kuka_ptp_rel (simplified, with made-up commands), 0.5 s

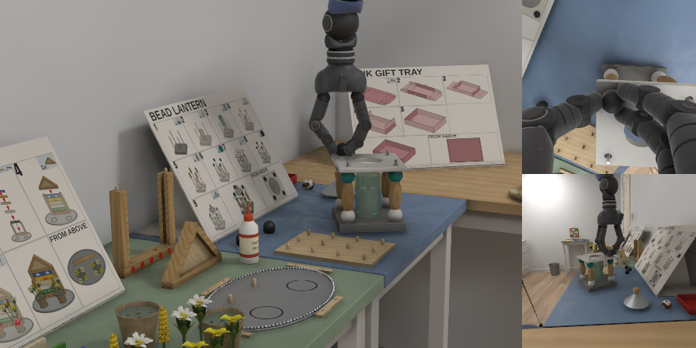R joints -16 124 -7 111 -54 22 -60, 574 -663 166, 0 1 -100, -100 -3 0, 13, tips 0 -18 176, 15 18 177, -15 17 178. Torso joints 642. Base. Camera 729 1198 538, 1 -97 -23, -100 -1 -2

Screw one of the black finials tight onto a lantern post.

PTP_REL {A1 0.87, A2 -5.20, A3 4.35, A4 -0.58, A5 -7.40, A6 -2.62, A7 50.54}
GRIP(0.0)
